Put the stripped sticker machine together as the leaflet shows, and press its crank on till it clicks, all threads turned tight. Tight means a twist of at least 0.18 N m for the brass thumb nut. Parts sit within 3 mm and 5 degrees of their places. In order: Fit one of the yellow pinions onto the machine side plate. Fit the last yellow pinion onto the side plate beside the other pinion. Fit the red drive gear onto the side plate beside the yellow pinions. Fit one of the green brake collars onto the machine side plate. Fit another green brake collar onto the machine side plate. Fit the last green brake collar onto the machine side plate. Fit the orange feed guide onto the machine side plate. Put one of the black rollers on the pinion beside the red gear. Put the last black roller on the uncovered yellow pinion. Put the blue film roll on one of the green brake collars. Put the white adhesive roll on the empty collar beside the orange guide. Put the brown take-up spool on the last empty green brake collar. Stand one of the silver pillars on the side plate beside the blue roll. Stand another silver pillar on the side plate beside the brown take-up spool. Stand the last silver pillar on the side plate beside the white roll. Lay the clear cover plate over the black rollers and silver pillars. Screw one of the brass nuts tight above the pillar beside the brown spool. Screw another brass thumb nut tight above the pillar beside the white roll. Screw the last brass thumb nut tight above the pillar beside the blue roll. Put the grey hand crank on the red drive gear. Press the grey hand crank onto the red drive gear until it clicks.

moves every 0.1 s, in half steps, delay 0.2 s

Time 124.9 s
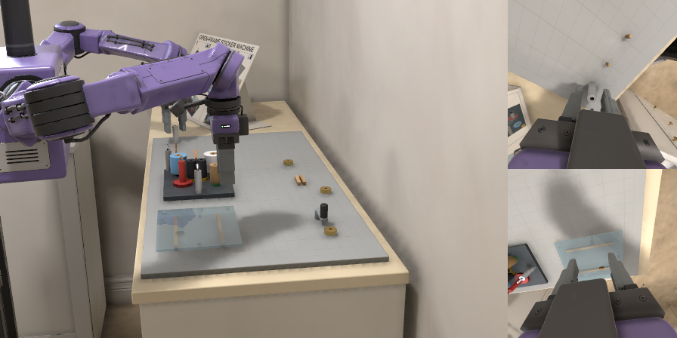C518 R481605565500600500512500401058e420555507 L436627731500600500412500452036e359560760

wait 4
L500498500500500500471
hold
hold
L500500500
hold
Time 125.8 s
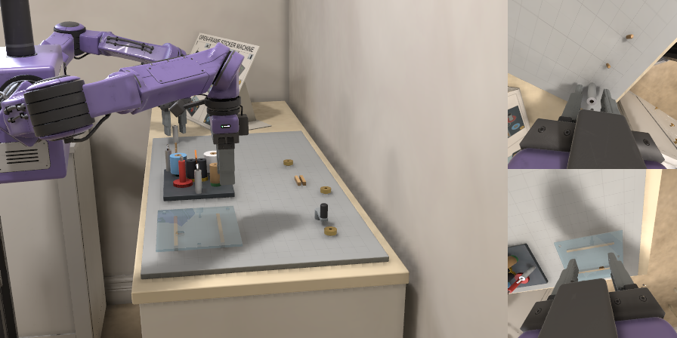C518 R481605565500600500512500401058e420555507 L436628731500600500412500452036e359561760

hold
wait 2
L500472500
L502444494500502500500
L520420465500510500500
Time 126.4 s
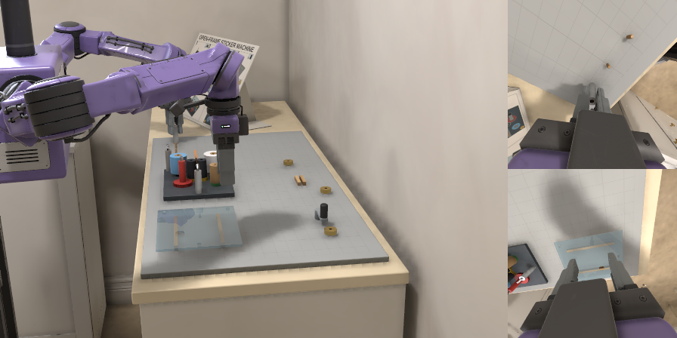C518 R481605565500600500512500401058e420555507 L436628731500600500412500452014e359561760

L538420430500522500500
L558432391500532502500e596402463
L569444367500540500500e613406448
L574454356500542500500e622418434
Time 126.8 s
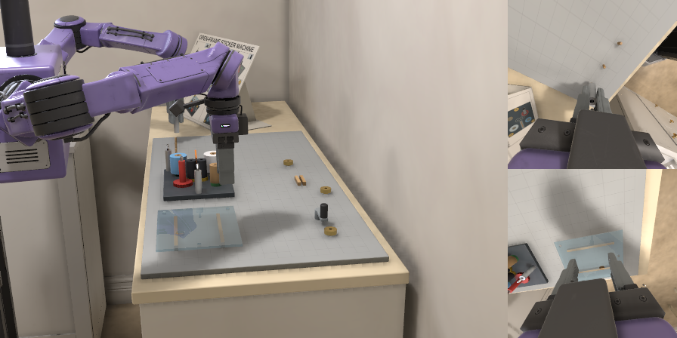C518 R481605565501600500512500401058e420555507 L439617726500600500410500456014e362554759

L576458354498544498500e620432422
L576458354498544500500e617448414
L576456352498544500500e613460406
L576456352498544500500e607472400
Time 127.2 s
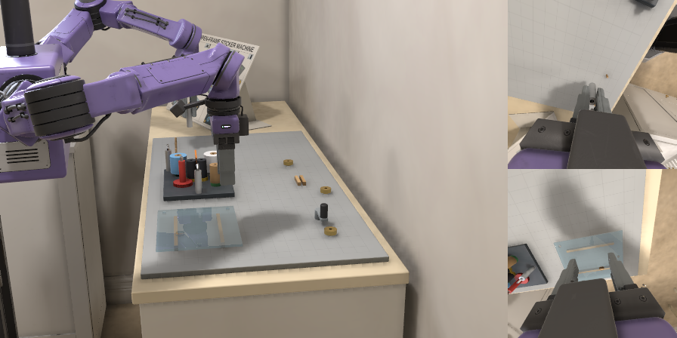C518 R481605565500600500512500401058e420554507 L451608703500600501402500479014e382539748

L576458354498544498500e600482395
L571468362498544498500e590494397
L565482377498540498500e577506404
L545510414498528498500
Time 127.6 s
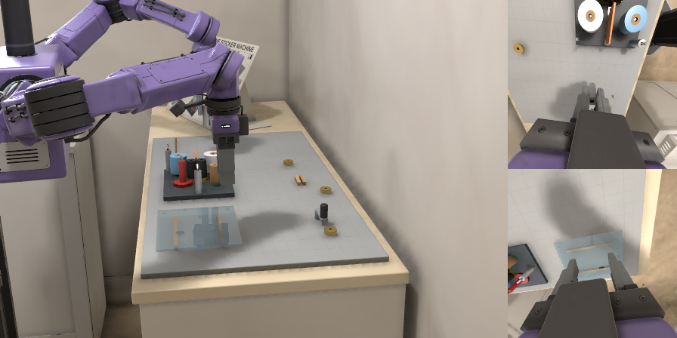C518 R481605565500600500512500401058e420554507 L465601679499600501400499505014e402533731

L527532453
L511534485
L504520498
hold
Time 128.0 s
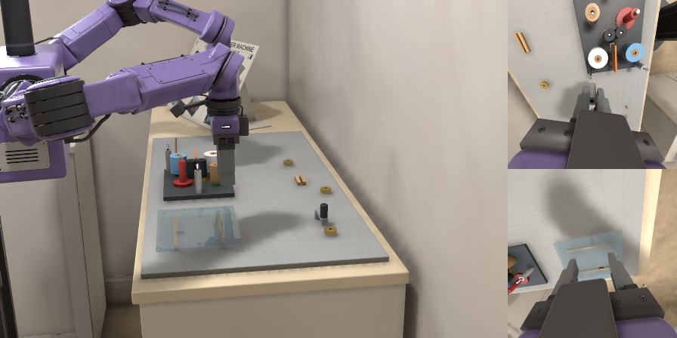C518 R481606564500600500512500401058e420554507 L474600661500600501403499523014e413534718

hold
hold
hold
hold
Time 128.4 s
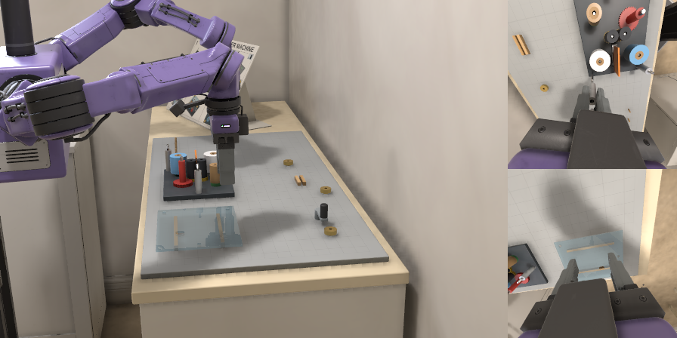C518 R481605565500600500512500401058e420554507 L474603661500600500403500524014e413535718

hold
hold
hold
L500512500
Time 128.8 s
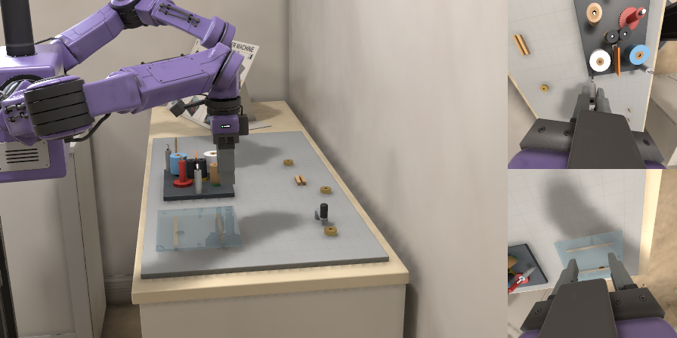C518 R481605565500600500512500401058e420554507 L474603661500600500403500524014e413535718

L498522500498500502500
L498528500
L500524500
L500514500
hold
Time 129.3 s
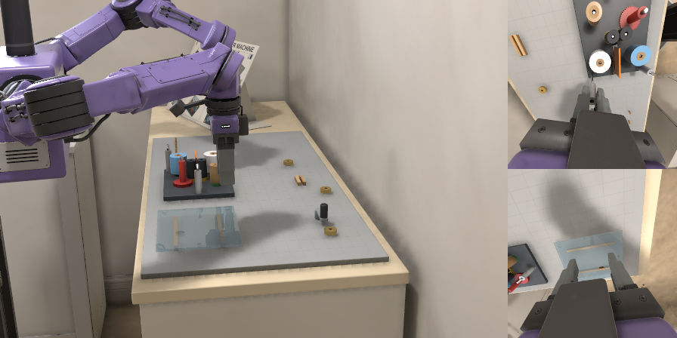C518 R481605565500600500512500401058e420554507 L474606661499600500403500523014e414536718

hold
L500500500
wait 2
L502504498502500506500
L506506498503500510500
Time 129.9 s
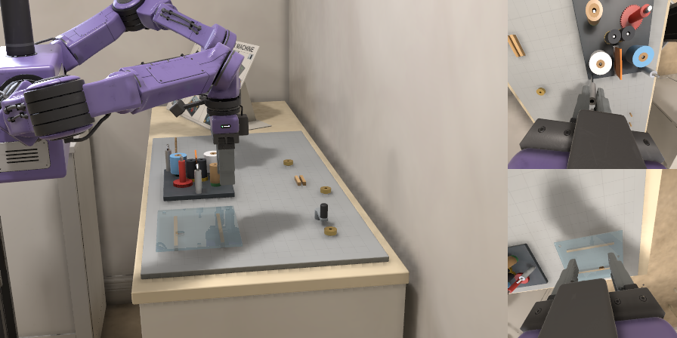C518 R481605565500600500512500401058e420554507 L474608661499600499403500523014e414537718

L506510498
L504510498
L502508500
L500508500
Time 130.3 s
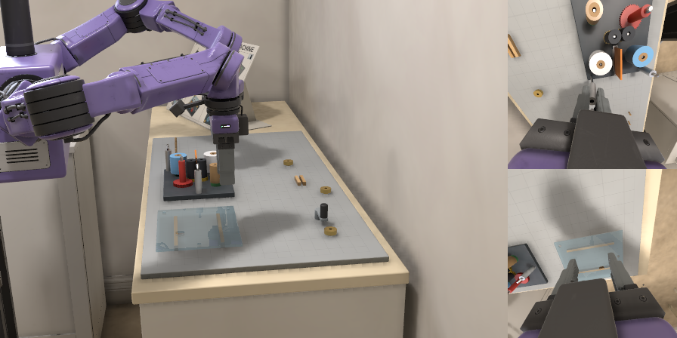C518 R481605565500600500512500401058e420554507 L475609661494600501403494524014e416538716

L498508500498500494500
L496508502497500490500
hold
hold
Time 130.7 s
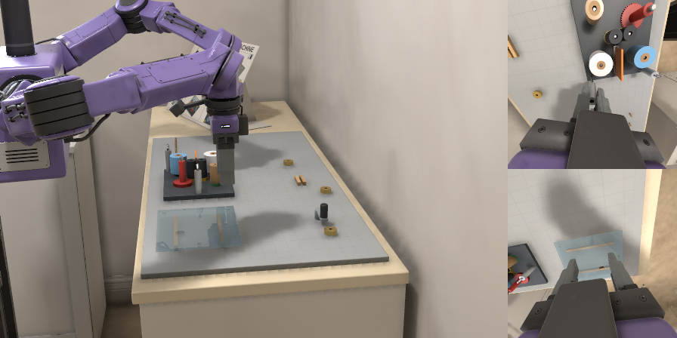C518 R481605565500600500512500401058e420554507 L475610661495600501403495524014e416539716

L498500500
hold
hold
L498520500
L498542500e510522505
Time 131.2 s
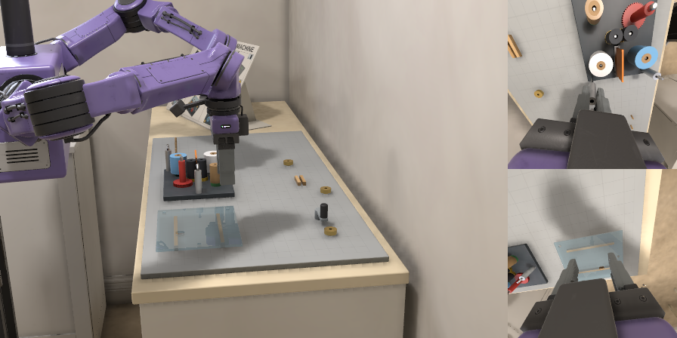C518 R481605565500600500512500401058e420554507 L474611661499600499403499524014e415538718

L498562500e514530505
L500564500500500500500e516534503
L500554500
L500540500
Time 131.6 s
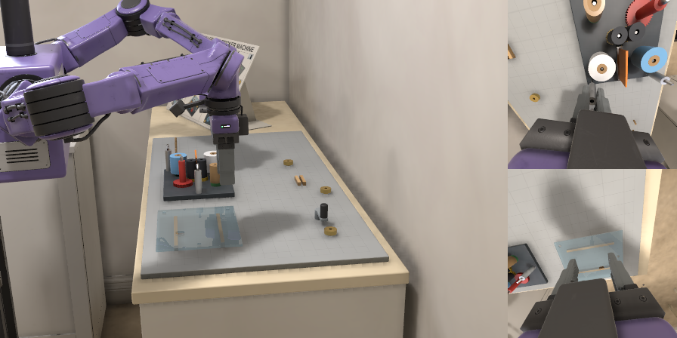C518 R481605565500600500512500401058e420554507 L474618661500600500403500524014e416541719

L500522500
hold
hold
hold
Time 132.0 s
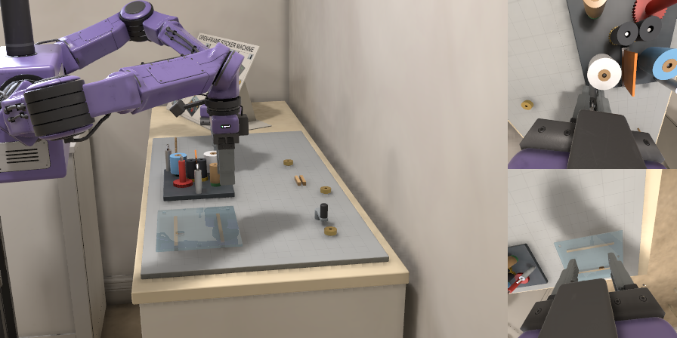C518 R481605565500600500512500401058e420554507 L474624661500600500403500524014e418544719

L498500500500500500511
hold
hold
hold
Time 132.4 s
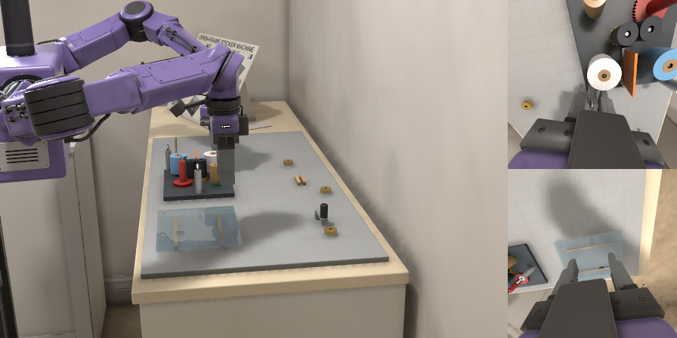C518 R481605565500600500512500401058e420554507 L474624661500600500403500524025e418545719

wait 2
R495498488500482500500 L500474500
R491498476500464498497 L500448496500498500500
R484498459502440498500 L495426474500496500500
R481498451502428496496 L487426441498490500506
R479498445502420496500 L479446399496486502500e509470440
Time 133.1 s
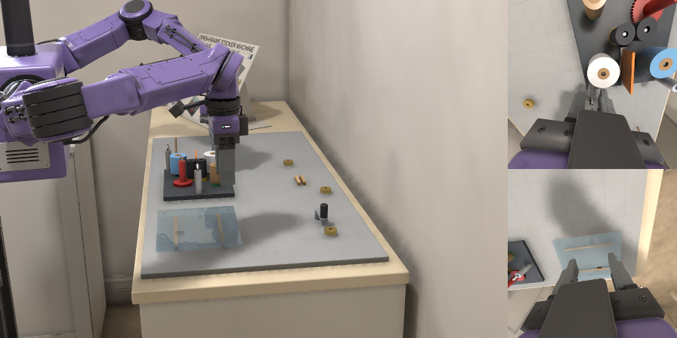C518 R481605563501600500520500402055e419556506 L474621661500600500403500523025e417543719

R479498445502418496496 L475470368496480502506e518480421
R479498447502416496500 L470488350494476502500e523488403
R479500449502416496497 L468494346494474500506e518488395
R479502451502416496500 L468494344494474500500e512494390
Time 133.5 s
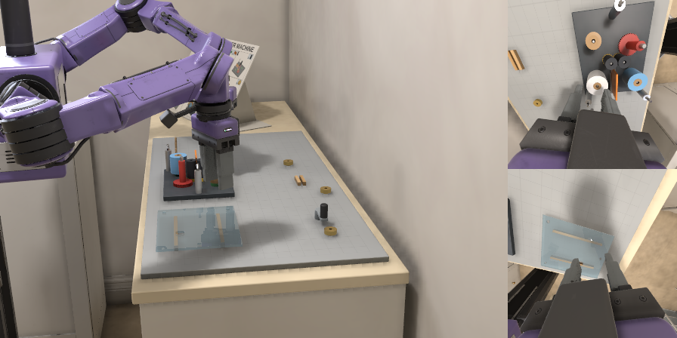C518 R478605556502600502556501417047e412564501 L472611650500600498402500518038e418537710

R480506453502416498500 L468496346494476500500
R482510457502418498500 L470510348492474500500
R484516459504418500500 L473528358492474500500
R484528461504426500500 L478556389494480500500
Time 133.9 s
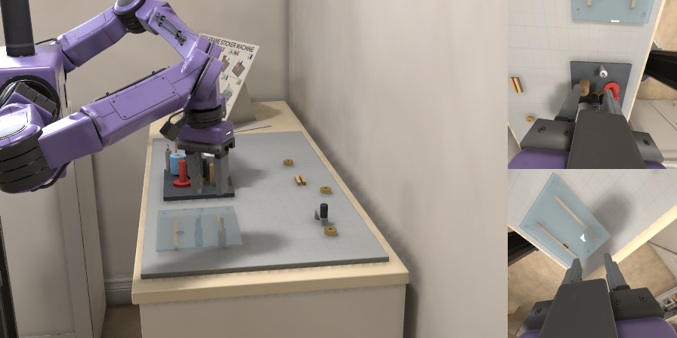C518 R474605546503600506591500459044e405573498 L466610620500600495400500501044e421536691

R482542461502438500500 L484578421e509544434
R484570467502460500500 L492584460e514546465
R487590473 L497574482
R493594486 L500546496498500498500
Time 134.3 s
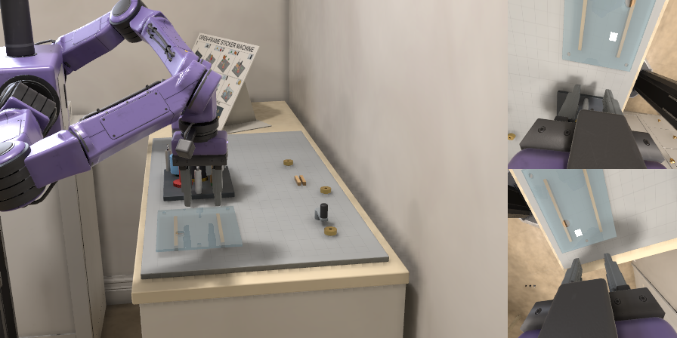C518 R471609538500600509600500503044e400580497 L462617600500600493401499489044e422540674

R496578494
R500548500
R500522500 L500500502
hold
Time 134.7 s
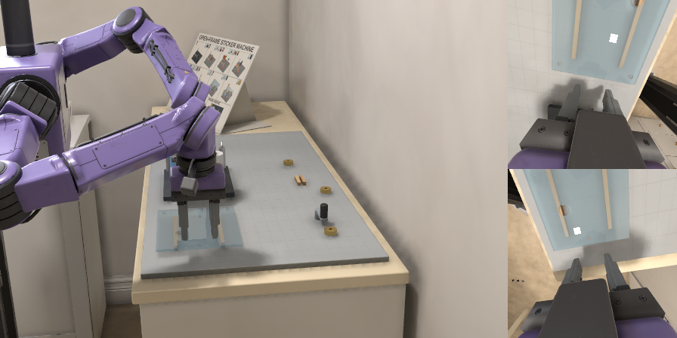C518 R469624535499600509599500512044e395587498 L462627597501600492401500488044e423545671

R500500500
hold
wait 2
R482498497498500500500 L484498497
R466498496498502500500 L470498496
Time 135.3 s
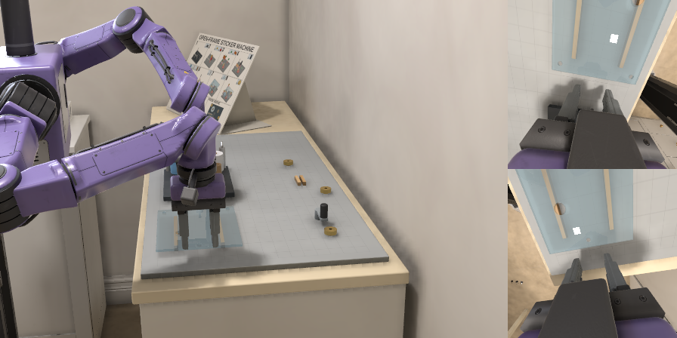C518 R469627535499600509599500512044e394588498 L462627597501600492401500488044e423545671

R466498496 L468498494
hold
hold
hold
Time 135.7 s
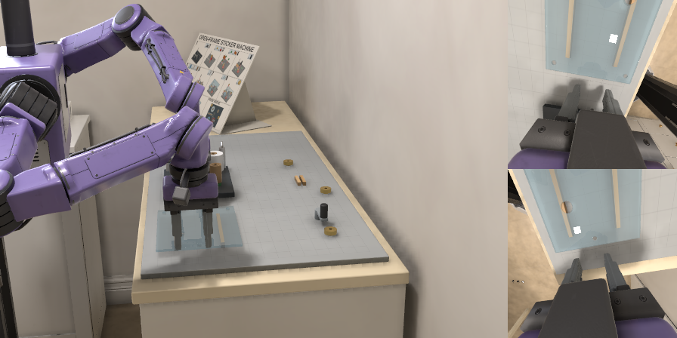C518 R466627534499600508599500511044e390591498 L459627597501600492401500488044e423543672

hold
hold
hold
hold
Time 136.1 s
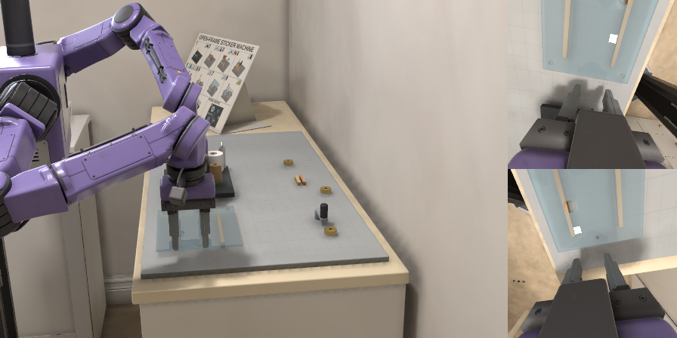C518 R465627534499600508599500511044e390591498 L458627596501600492401500488044e423543672

R508514504 L508514500
R516528507500498500500 L516528499500502500500
R524540509 L522540497e516544495
R524538509 L522540495e518550499
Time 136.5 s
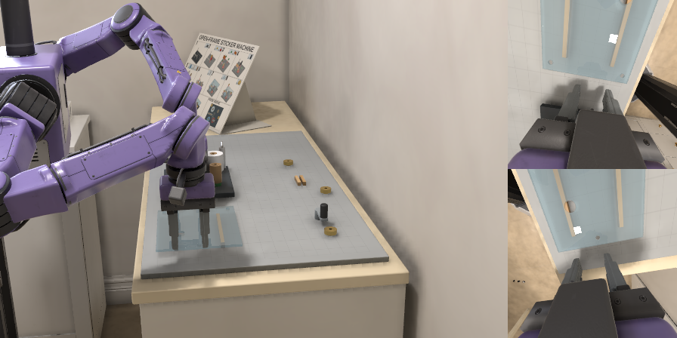C518 R465627534499600508599500511044e390591498 L458627596501600492401500488044e423543671

R516526507 L516528499
R508512502
hold
hold
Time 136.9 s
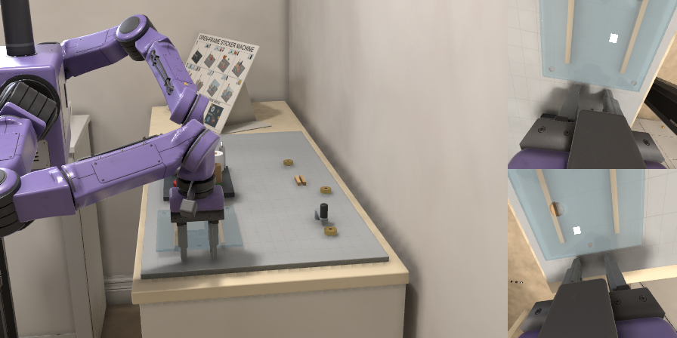C518 R469634536498600508599501512044e393590498 L462634596501600492401500489044e425550671

hold
L500500500
hold
hold
